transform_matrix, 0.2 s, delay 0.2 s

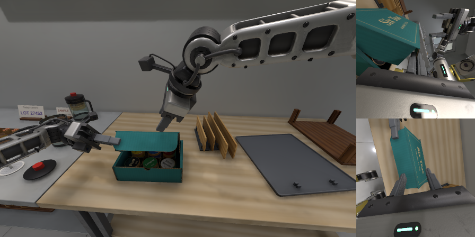R 458 22 231, 37 40 -84, 93 -9 36, 51. L 456 163 157, -21 -97 -8, -52 4 85, 2. Base. Camera 130 -5 416, 87 -5 -49, -5 -100 0
right matrix: -0.067 0.927 0.369 0.458 0.912 -0.093 0.399 0.022 0.404 0.363 -0.840 0.231; gripper: 0.051
left matrix: 0.827 -0.520 -0.213 0.456 -0.223 0.044 -0.974 0.163 0.516 0.853 -0.080 0.157; gripper: 0.002
base: 0.000 0.000 0.000

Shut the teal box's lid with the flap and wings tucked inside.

right matrix: -0.056 0.935 0.351 0.452 0.911 -0.096 0.401 0.076 0.408 0.342 -0.846 0.193
left matrix: 0.824 -0.526 -0.210 0.456 -0.217 0.049 -0.975 0.163 0.523 0.849 -0.074 0.158; gripper: 0.003
